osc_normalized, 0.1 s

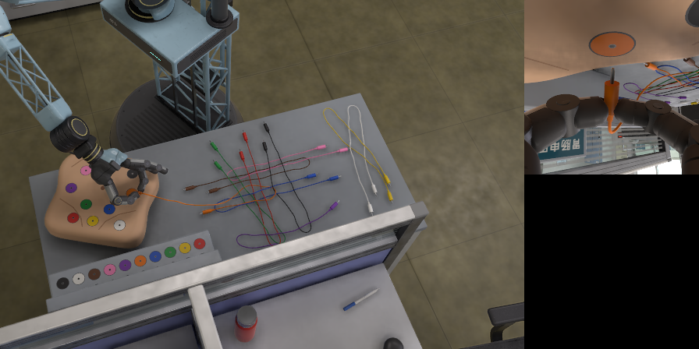R 511 424 122, -22 70 -68, -97 -22 8, 4, tips 0 -15 157, 30 94 177, 0 12 160, -30 94 177. Base. Camera 952 1187 1811, -39 -28 -88, -67 74 6

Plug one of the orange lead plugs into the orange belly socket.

[0.001, -0.007, -0.010, 0.000, 0.000, 0.000, 1.00, 0.000, 0.000, 0.000, 0.000, 0.000, 0.000, 0.000, 0.000, 0.000, 0.000, 0.000, 0.000, 0.000, 0.000, 0.000]
